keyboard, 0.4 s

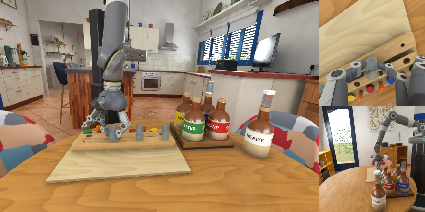R -173 271 561, -3 100 1, -92 -4 38, 29, tips 0 -28 176, 30 119 162, 0 24 178, -30 121 160. Camera 348, 1 26 97, 100 -5 0

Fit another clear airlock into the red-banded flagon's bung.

> d1 r28 x16 thumb 0 2 -1 index 0 -8 7 middle 0 -2 -1 ring 0 -9 6
